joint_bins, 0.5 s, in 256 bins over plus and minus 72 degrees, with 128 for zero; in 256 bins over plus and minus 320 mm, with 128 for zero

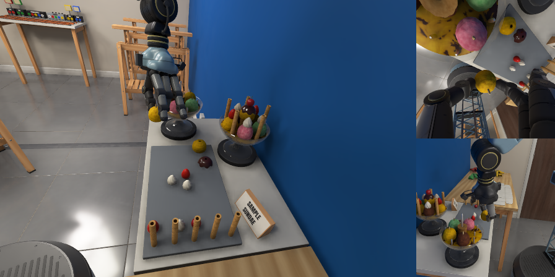R joints -42 44 -32 105 11 49 84, 644 126 165, -13 -29 -95, 25 -93 25, 40, tips 0 -33 175, 30 103 173, 0 31 177, -30 94 176. Torso joints 562. Camera 508 -415 462, 44 68 -59, 88 -46 12

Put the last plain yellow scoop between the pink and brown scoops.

125 134 130 101 129 150 137 43 128 128 128 128 128 128 128 128 128 128 128 128 128
